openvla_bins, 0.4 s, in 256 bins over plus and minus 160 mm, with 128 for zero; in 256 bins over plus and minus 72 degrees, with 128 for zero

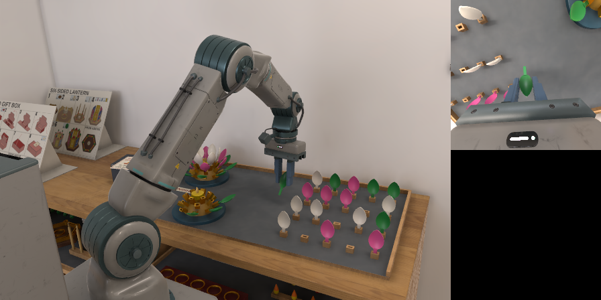R 171 87 1149, 2 95 30, -74 -19 64, 26. Base. Camera 568, -5 -94 -33

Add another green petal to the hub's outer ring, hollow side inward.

48 133 162 109 132 150 54 128 128 128
